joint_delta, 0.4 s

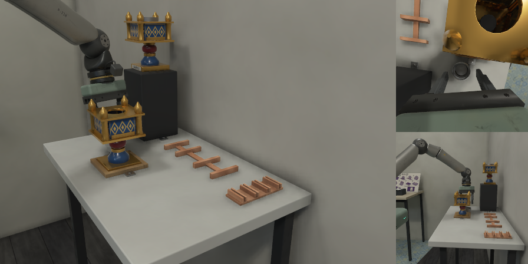R joints -47 42 -22 85 2 59 106, 548 270 69, 5 -23 -97, -98 -22 0, 67. Torso joints 499. Base. Camera 230 -583 357, 55 77 -32, 82 -57 1

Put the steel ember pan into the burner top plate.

R497520501499489482491501 B500500500
